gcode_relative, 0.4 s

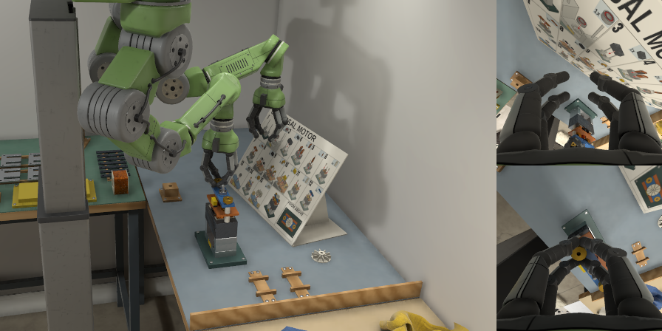R 283 15 990, 0 0 -100, 86 -51 0, 0, tips 19 -6 147, 18 8 148, -18 8 147, -18 -7 148. L 475 200 1040, 0 0 -100, 73 -68 0, 30, tips 19 23 147, 18 -23 147, -18 -23 147, -18 23 147. Base. Camera -103 -1388 1703, 29 86 -42, 96 -29 7

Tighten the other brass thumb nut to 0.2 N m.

T1 G91 G1 X0.2 Y0.3 Z0.0 A0.0 B0.1 C1.8 S0.0
T1 M100 (thumb) -0.5 10.2 -5.0
T1 M100 (index) 0.0 -13.1 -6.6
T1 M100 (middle) 0.0 -11.9 -6.0
T1 M100 (ring) 0.0 14.6 -6.8
T2 G91 G1 X0.0 Y0.0 Z0.0 A0.0 B0.0 C0.0 S29.8
